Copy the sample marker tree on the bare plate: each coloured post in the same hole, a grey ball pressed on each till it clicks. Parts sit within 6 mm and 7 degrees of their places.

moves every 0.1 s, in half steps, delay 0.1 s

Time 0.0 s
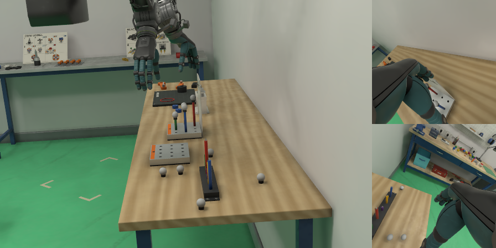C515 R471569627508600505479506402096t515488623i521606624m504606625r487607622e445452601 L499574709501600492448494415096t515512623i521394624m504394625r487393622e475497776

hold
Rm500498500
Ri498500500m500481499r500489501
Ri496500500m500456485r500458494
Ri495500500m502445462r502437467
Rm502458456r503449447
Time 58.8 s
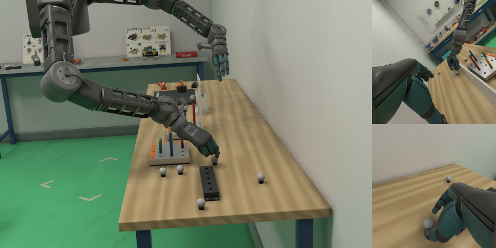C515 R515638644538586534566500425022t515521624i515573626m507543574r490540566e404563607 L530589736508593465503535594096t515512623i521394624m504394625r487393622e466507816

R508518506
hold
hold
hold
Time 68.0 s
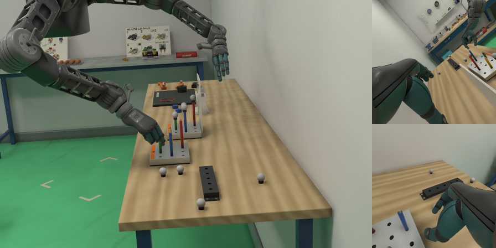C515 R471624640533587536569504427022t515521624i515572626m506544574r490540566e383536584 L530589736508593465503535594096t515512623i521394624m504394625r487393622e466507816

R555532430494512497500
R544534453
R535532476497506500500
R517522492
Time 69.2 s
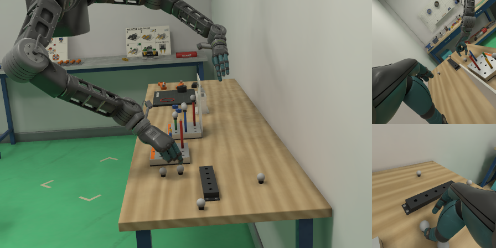C515 R485635625537588530562500422022t515521624i515572626m506544574r490540566e387545589 L530589736508593465503535594096t515512623i521394624m504394625r487393622e466507816

R512530510
R510522507e508518514
R505512506e508508506
hold
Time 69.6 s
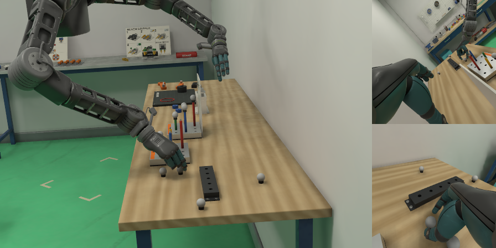C515 R487641627537588530562500422022t515521624i515572626m506544574r490540566e388551594 L530589736508593465503535594096t515512623i521394624m504394625r487393622e466507816

hold
R499500499
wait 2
Rt500504500i500495500
hold
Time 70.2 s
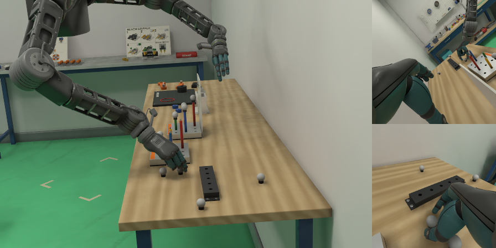C515 R488642628537588529562500422022t515521624i515572626m506544574r490540566e388551594 L530589736508593465503535594096t515512623i521394624m504394625r487393622e466507816

Rt500504500i500494500
Rt500504500i500494500
Ri500494500
Rt500503500i500494500
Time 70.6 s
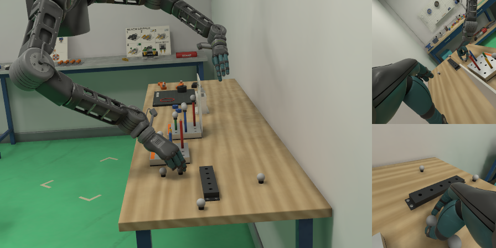C515 R488642628537588529562500422014t515526624i515566626m506544574r490540566e388551594 L530589736508593465503535594096t515512623i521394624m504394625r487393622e466507816

Rt500499500i500498499
Rt501513496i502486495m500500498r500500499
Rt503527490i505474488m500500497r500500497
Rt504538484i507466483
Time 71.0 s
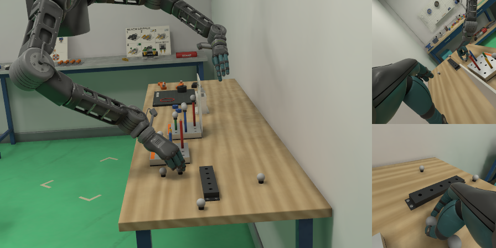C515 R488642627537588529562500422011t515527624i516561625m506544574r490540566e388551594 L530589736508593465503535594096t515512623i521394624m504394625r487393622e466507816

R500498500t504535485m500500497r500500497
R497482503t504535485i507467483m500500497r500500497
R491464505t504535484m500500497
R474442519500502500500m500500497r500500497
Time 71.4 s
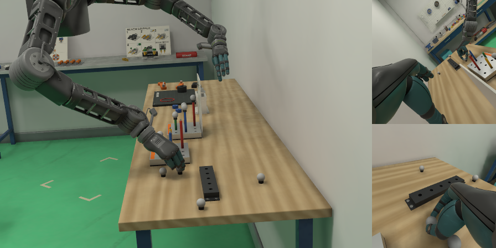C515 R487641628537588529562500422008t515529624i516560625m507544570r490540562e388550593 L530589736508593465503535594096t515512623i521394624m504394625r487393622e466507816

R455432531500504500500m500500497r500501497
R438428545500504500500e475458477
R434428553500504500500m500500497r500501498e477464481
R440434564500504500500e476486495
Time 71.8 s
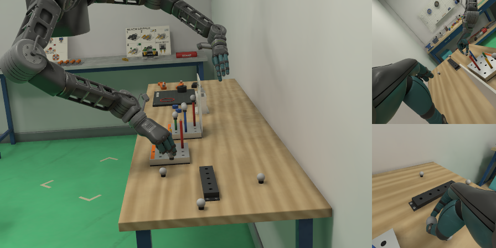C515 R479628633538588529560500420007t514530624i516560625m507544567r490541558e384543589 L530589736508593465503535594096t515512623i521394624m504394625r487393622e466507816

R449446580500506500500m500500497r500501498e475516515
R468464595500506500500
R488480604
R502498599501504499500
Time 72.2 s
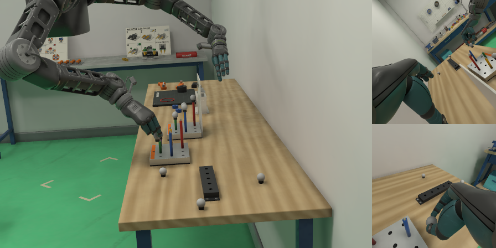C515 R469617648539588527558500418007t514530623i516560625m507544564r490542556e380545591 L530589736508593465503535594096t515512623i521394624m504394625r487393622e466507816

R506510585e500572571
R505522555e505548550
R503526530e505526528
R500520508
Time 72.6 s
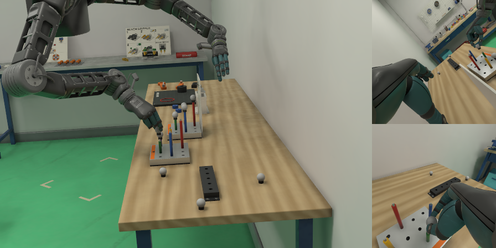C515 R470618665540588527556500417007t514530623i516560625m507544563r490542556e379559605 L530589736508593465503535594096t515512623i521394624m504394625r487393622e466507816

hold
Rt506534484m500501499r500501500
hold
hold
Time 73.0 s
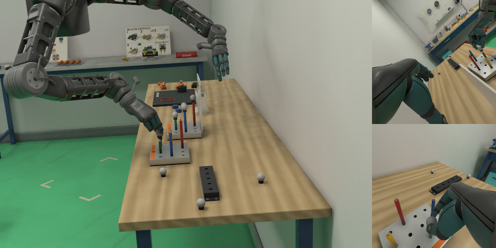C515 R470621666540588527556500417007t514530623i516560625m507544563r490543556e379560606 L530589736508593465503535594096t515512623i521394624m504394625r487393622e466507816

R500504500
R500506500
R500510500
R500510500
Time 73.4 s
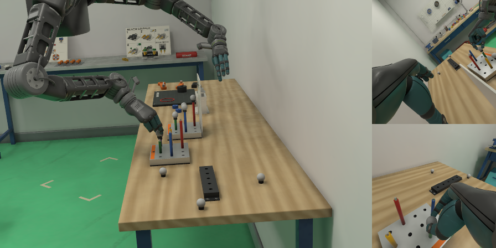C515 R470622666540588527556500417008t515530623i516560625m507545563r490543556e379561606 L530589736508593465503535594096t515512623i521394624m504394625r487393622e466507816

R500510500
R500508500
hold
R500502500
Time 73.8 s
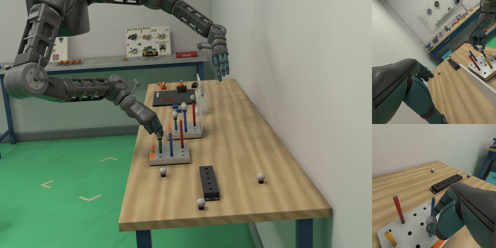C515 R470624666540588527556500417008t515530623i516560625m507545563r490543556e379561607 L530589736508593465503535594096t515512623i521394624m504394625r487393622e466507816

hold
hold
R500506500
R497512500
R494514500
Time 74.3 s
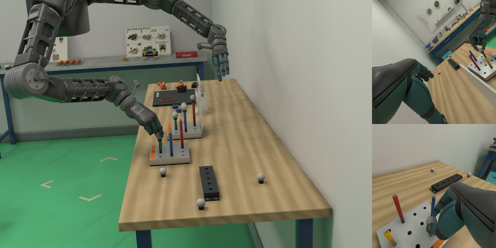C515 R470624666540588527556500417008t515530623i516560625m507545563r490543556e379561607 L530589736508593465503535594096t515512623i521394624m504394625r487393622e466507816

R492516500
R490520501
R490522501
R490522501
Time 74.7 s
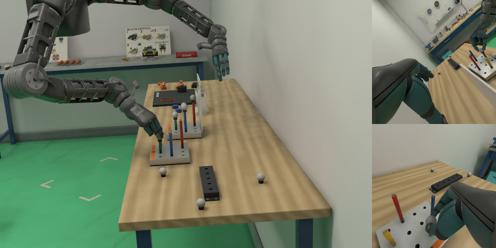C515 R470625666541587527556499417008t517530623i516560625m507545563r490543556e378561607 L530589736508593465503535594096t515512623i521394624m504394625r487393622e466507816

hold
R494514503
R498504504
R501498504
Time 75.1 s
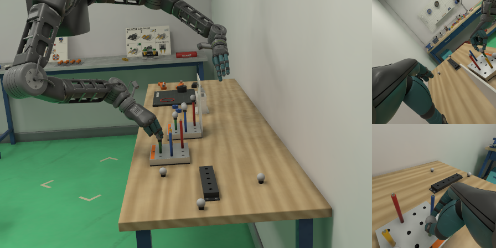C515 R470625666541587527556499417008t518530623i516560625m507545563r490543556e378561607 L530589736508593465503535594096t515512623i521394624m504394625r487393622e466507816

R503492503
R501486501
R501484501e506496495
R500490500e506496495
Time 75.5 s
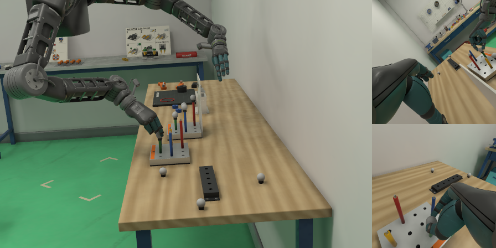C515 R470623666540588527556500417008t516530623i516560625m507545562r490543556e378561607 L530589736508593465503535594096t515512623i521394624m504394625r487393622e466507816

hold
hold
hold
R500506500
R499512499
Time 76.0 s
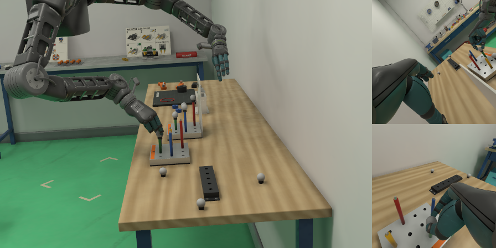C515 R470622666540588527556500417008t516530623i516560625m507545562r490543556e379561606 L530589736508593465503535594096t515512623i521394624m504394625r487393622e466507816

R497514500
R497510500
R500506500
hold
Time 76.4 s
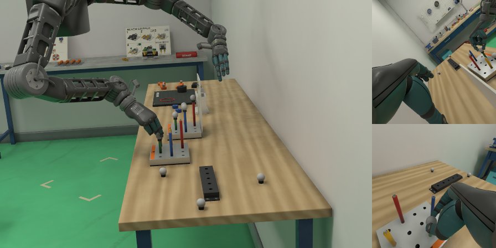C515 R470624666540588527556500417008t516530623i516560625m507545562r490543556e379561607 L530589736508593465503535594096t515512623i521394624m504394625r487393622e466507816

Rt505534485
hold
hold
R499500501500504500500t502518494i503482493
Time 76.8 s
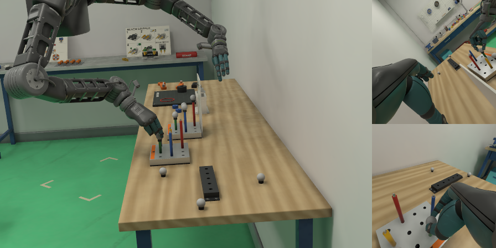C515 R470624666540588527556500417008t516530623i516560625m507545562r490543556e379561607 L530589736508593465503535594096t515512623i521394624m504394625r487393622e466507816

R499500501500506500500t499500500i500500501
R499500501500506500500t500498500i500502500
R500502500499506501500t500496500i500504500
R500502500500506500500t500492500i500510499m500500502r500499502
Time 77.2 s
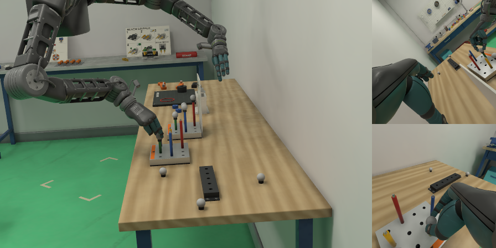C515 R470624666541588526554500416011t516528624i515562626m507545562r490543556e378562608 L530589736508593465503535594096t515512623i521394624m504394625r487393622e466507816

R500498500500506500500t500492500i500511499m500497504r500498506
R496480496t499495501i499507500m499500507r500497507
R493466487t500499500i500502500m500500506r500498506
R492470456t500501500m500500506r500499504e497462453
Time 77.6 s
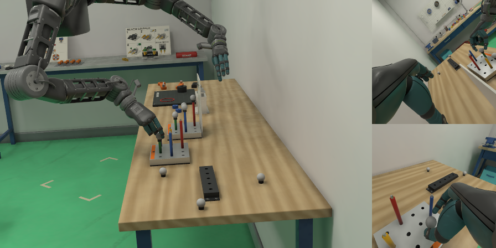C515 R469623666541588524550500414023t516520624i515573625m507543567r490541561e378563609 L530589736508593465503535594096t515512623i521394624m504394625r487393622e466507816

R493486422500498500500t500501500m500499505r500500503e500440429
R496504397499496501500e503424418
R497520391500496503500e507420425
R500528391500496503500e512420434
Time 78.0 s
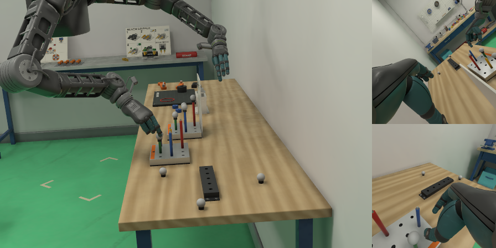C515 R468620653541588524552500414022t515521624i515573625m506543573r490540566e377552598 L530589736508593465503535594096t515512623i521394624m504394625r487393622e466507816

R500532391499496501500e515424442
R502534397499496501500
R503538410499496501500
R508538438
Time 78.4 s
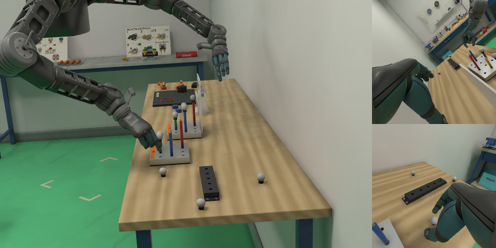C515 R468626631539589525554500416022t515521624i515573625m506543574r490540566e380537586 L530589736508593465503535594096t515512623i521394624m504394625r487393622e466507816

R508536462
R508524485
R503510494500500500500
hold
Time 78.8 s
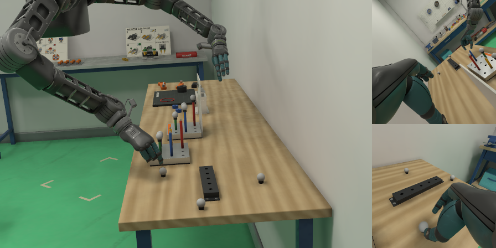C515 R470633622538589525555500416022t515521624i515573625m506543574r490540566e380536585 L530589736508593465503535594096t515512623i521394624m504394625r487393622e466507816

hold
hold
R505514506
R511528509
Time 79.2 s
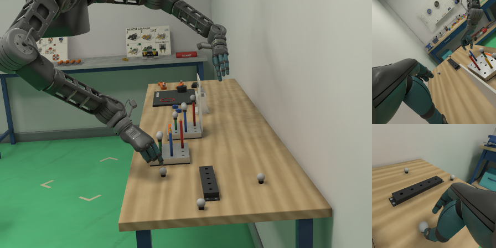C515 R470633622538589525555500417022t515521624i515573625m506543574r490540566e380536585 L530589736508593465503535594096t515512623i521394624m504394625r487393622e466507816

R515536513
R514536512e505536523
R512532510
R511524506
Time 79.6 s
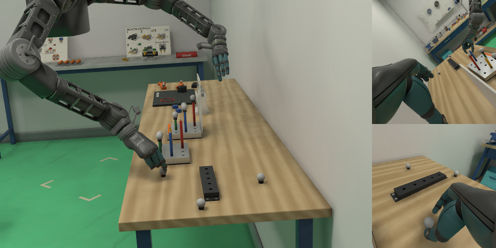C515 R472640624538589525555500417022t515521624i515573625m506543574r490540566e380543590 L530589736508593465503535594096t515512623i521394624m504394625r487393622e466507816

R506514503
hold
R500500500
hold
hold
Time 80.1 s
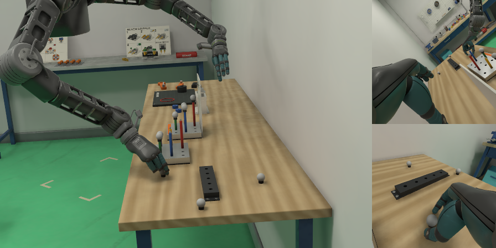C515 R473642625538589525555500417022t515521624i515573625m506543574r490540566e381547592 L530589736508593465503535594096t515512623i521394624m504394625r487393622e466507816

Rt500504500i500497500
hold
Rt500504500i500497500
Rt499504500i499497500
Rt499504500i499497500
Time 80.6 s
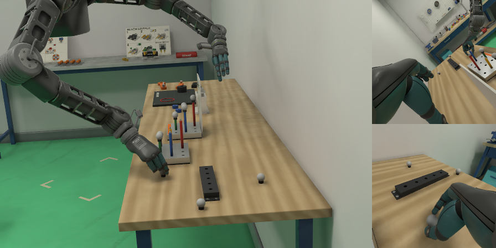C515 R473642625538589525555500417017t516525624i516570625m506543574r490540566e381547592 L530589736508593465503535594096t515512623i521394624m504394625r487393622e466507816

Rt500504500i500496500
Rt500504500i500496500
Rt500504500i500496500
Rt500501500i500498500
Rt501512496i502488496m500500499r500500499
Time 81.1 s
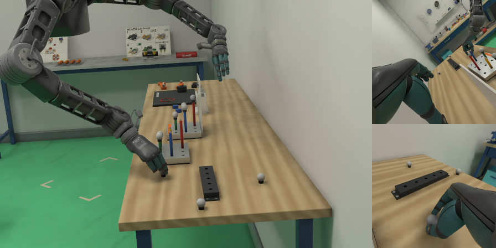C515 R473642625538589525555500417010t515529624i515566625m506543574r490540566e381546592 L530589736508593465503535594096t515512623i521394624m504394625r487393622e466507816

Rt503526490i505475490m500500497r500500497
Rt504535483i506466483
R499490501t504534484i505467484m500500497r500500497
R498474504t504530487i502470486m500500497r500500497
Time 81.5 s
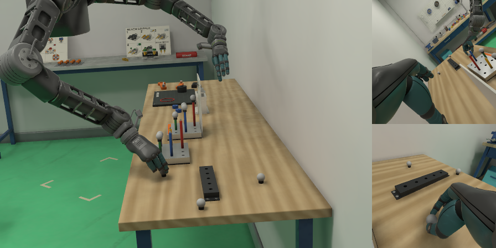C515 R473642625538589525555500417007t515532623i519564625m506543571r490540563e381546592 L530589736508593465503535594096t515512623i521394624m504394625r487393622e466507816

R495456518t504522492i502477491m500500497
R489442541500498500500t504514495i502485495m500500497r500500497
R482432563t504514496i502486496m500500497r500501497e496484490
R478430576i502486496m500500497e496494498
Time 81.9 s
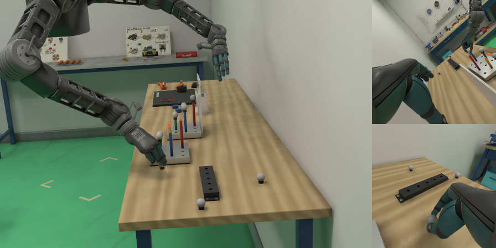C515 R472634629538589525555500417007t515532624i515564625m506543568r490540560e380543590 L530589736508593465503535594096t515512623i521394624m504394625r487393622e466507816

R479432583500498500500t502518494i502482494m500500497r500501498e493508507
R479436586t502522492i503478492m500501498r500501498e490520515
R486442590t502526490i504475490m500501498e491536528
R495446595501498499500t503529488i505472488m500501499r500501499e496552542
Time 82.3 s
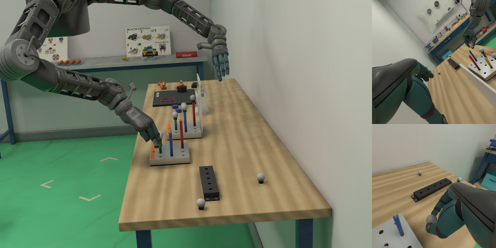C515 R468621644538589526556500417007t516532624i515564625m506543564r490542557e379544590 L530589736508593465503535594096t515512623i521394624m504394625r487393622e466507816

R509458598t503532485i506469486m500501499r500501499e502568558
R522470600500496500500t502525490i504476490m500501499e513578573
R533482600t501517494i503484494m500501498r500501499e524580584
R543494599t500514495i502486495m500500499e535576590
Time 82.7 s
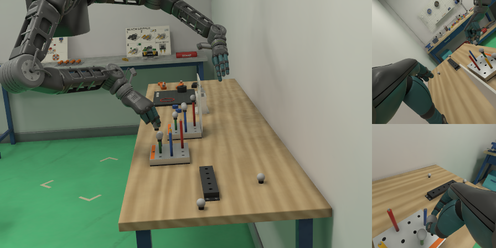C515 R469612664538589526557500418007t516532624i515564625m507545563r490543556e379556601 L530589736508593465503535594096t515512623i521394624m504394625r487393622e466507816

R544504591501498499500e539566586
R541510579m500500501e537552578
R529516558e528534556
R517524536
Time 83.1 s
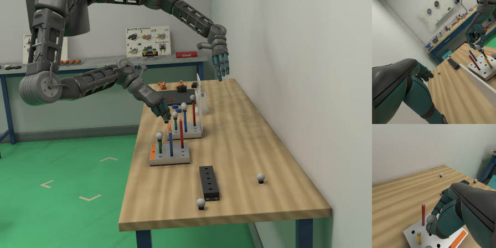C515 R477612682538589527558500419008t516532624i515564625m507545562r490544555e386570618 L530589736508593465503535594096t515512623i521394624m504394625r487393622e466507816

R507524513
hold
hold
R500500500
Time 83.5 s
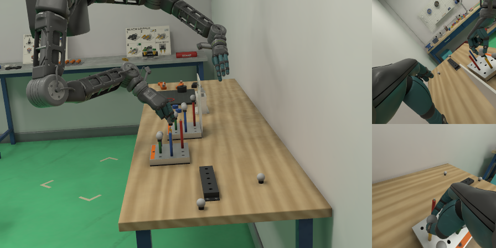C515 R479616686538589527559500419008t516532624i515564625m507545562r490544555e388572623 L530589736508593465503535594096t515512623i521394624m504394625r487393622e466507816

hold
hold
R500504503
R497508506
R496510504
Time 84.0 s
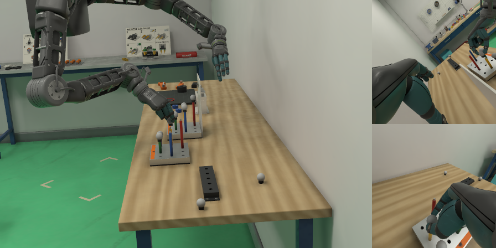C515 R479617687538588527559500419008t516532624i515564625m507545562r490544555e388572623 L530589736508593465503535594096t515512623i521394624m504394625r487393622e466507816

R499510501
R500510500
R500510500
hold
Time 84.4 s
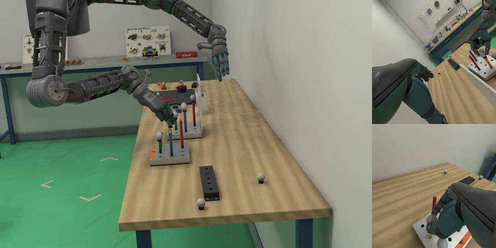C515 R479619687538588527559500419008t516532624i515564625m507545562r490544555e388573624 L530589736508593465503535594096t515512623i521394624m504394625r487393622e466507816

hold
R501500499
hold
hold
R499506501
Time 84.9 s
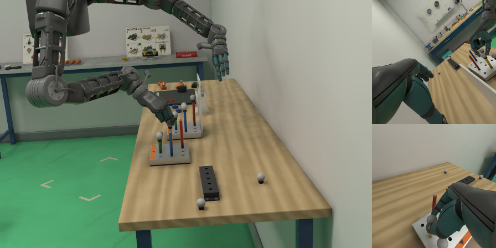C515 R479619687538588527559500419008t516532624i515564625m507545562r490544555e388573624 L530589736508593465503535594096t515512623i521394624m504394625r487393622e466507816

R497510500
R494514500
R493518498t500518494i503481494r500500501
R492520500t500522492i504478492
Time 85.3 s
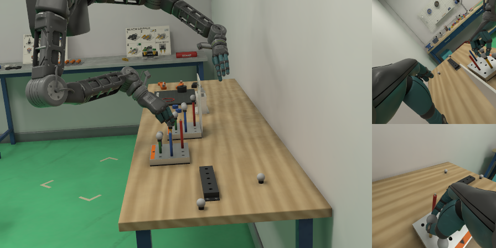C515 R479620687539588528559500419008t516531624i515564624m507545562r490544555e388573624 L530589736508593465503535594096t515512623i521394624m504394625r487393622e466507816

R492522500t500525490i505475490
R490522498t500529488i505472488
R493518498t500532486i503468485
R499510499t500533485i499467484
